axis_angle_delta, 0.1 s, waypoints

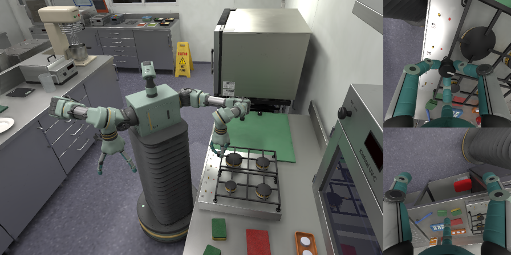R 416 -347 352, 0 0 -100, 0 100 0, 142, tips 0 -82 147, 71 41 147, -71 41 147. L 475 158 185, -1 1 -100, -5 100 1, 28, tips 0 22 145, 19 -11 145, -19 -11 145. Base. Camera 1221 -453 1080, -69 41 -60, 54 84 -5

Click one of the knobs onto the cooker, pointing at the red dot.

right position: 0.0 0.0 0.0
left position: 1.2 -4.6 -0.4; rotation: -0.55 -0.73 0.41 0.3; gripper: 1.3; thumb: 0.0 -3.2 -2.0; index: -3.8 2.4 -3.2; middle: 3.8 2.1 -3.2
base: 0.0 0.0 0.0
